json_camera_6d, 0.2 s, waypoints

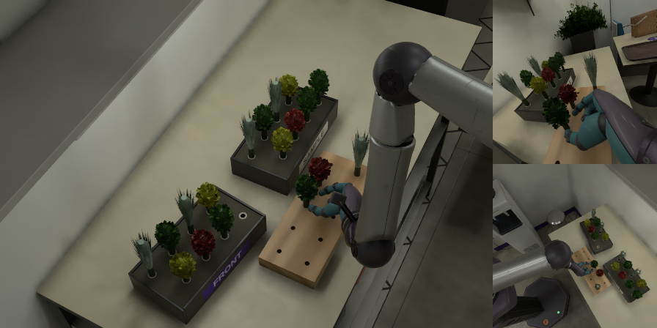R 158 79 1435, -63 6 77, 54 -68 50, 18, tips 15 24 124, 15 70 126, 7 44 74, -10 40 66, -22 39 60. Base. Camera 1257, -6 -62 -78
{"arm": {"position": [0.158, 0.079, 1.435], "rotation": [-0.552, -0.734, -0.396, 0.544, -0.677, 0.496], "gripper": 0.018, "thumb": [0.015, 0.024, 0.124], "index": [0.015, 0.070, 0.126], "middle": [0.007, 0.044, 0.074], "ring": [-0.010, 0.040, 0.066], "little": [-0.022, 0.039, 0.060]}, "base": [0.000, 0.000, 0.000]}

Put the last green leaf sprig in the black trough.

{"arm": {"position": [0.141, 0.080, 1.454], "rotation": [-0.553, -0.734, -0.395, 0.543, -0.677, 0.497], "gripper": 0.018, "thumb": [0.015, 0.024, 0.124], "index": [0.015, 0.069, 0.126], "middle": [0.006, 0.043, 0.074], "ring": [-0.010, 0.040, 0.066], "little": [-0.021, 0.039, 0.059]}, "base": [0.000, 0.000, 0.000]}
